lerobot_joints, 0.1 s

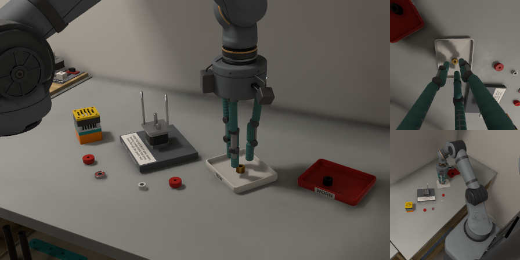R joints 45 -25 53 86 -13 48 -128, 575 -255 39, -1 0 -100, -99 -10 1, 30. Torso joints 816. Base. Camera -217 -584 535, 78 42 -46, 46 -89 -3
{"j1.pos": 44.6, "j2.pos": -25.2, "j3.pos": 53.3, "j4.pos": 85.8, "j5.pos": -13.3, "j6.pos": 48.2, "j7.pos": -127.5, "grip.pos": 23, "t1.pos": 816.0, "forward.pos": 0.0, "left.pos": 0.0, "turn_left.pos": 0.0}

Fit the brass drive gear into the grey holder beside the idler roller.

{"j1.pos": 44.7, "j2.pos": -25.4, "j3.pos": 53.8, "j4.pos": 86.1, "j5.pos": -13.0, "j6.pos": 47.1, "j7.pos": -127.0, "grip.pos": 23, "t1.pos": 816.0, "forward.pos": 0.0, "left.pos": 0.1, "turn_left.pos": 0.0}
